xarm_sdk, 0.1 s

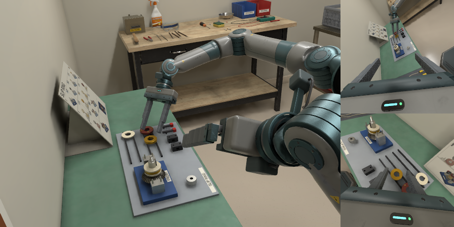R 578 -580 68, 55 44 -71, 63 -78 0, 65. L 615 22 348, 2 -82 -57, -88 25 -40, 128. Base. Camera 863 439 685, -30 -83 -47, -92 38 -8
right.set_servo_cartesian([578.3, -579.7, 68.2, 180.0, -44.8, 39.1])
right.set_gripper_position(430)
left.set_servo_cartesian([615.0, 22.4, 347.9, -145.0, -46.4, -132.7])
left.set_gripper_position(850)
base.move(0.0, 0.0, 0.0)

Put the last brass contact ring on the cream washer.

right.set_servo_cartesian([580.1, -578.7, 62.8, 180.0, -44.8, 39.1])
left.set_servo_cartesian([614.8, 22.4, 348.0, -144.9, -46.4, -132.8])
base.move(0.2, -0.1, 0.0)
